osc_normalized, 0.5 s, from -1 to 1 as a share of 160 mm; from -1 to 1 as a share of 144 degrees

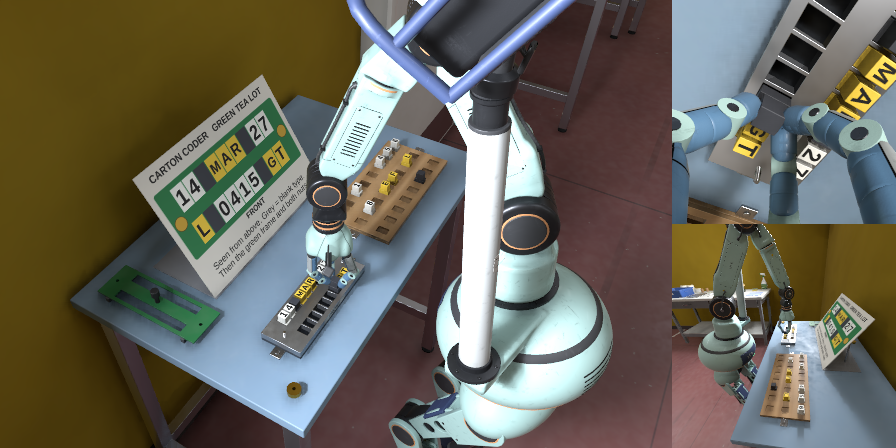R 249 199 55, -3 0 -100, 98 21 -3, 11, tips 0 -26 148, 6 3 146, -6 3 146. Base. Camera -329 809 1049, 48 -52 -71, -74 -68 0

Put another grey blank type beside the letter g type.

[0.001, 0.001, -0.079, 0.000, 0.000, 0.000, 1.00, 0.000, 0.000, 0.000, 0.000, 0.000, 0.000, 0.000, 0.000, 0.000, 0.000, 0.000, 0.000]
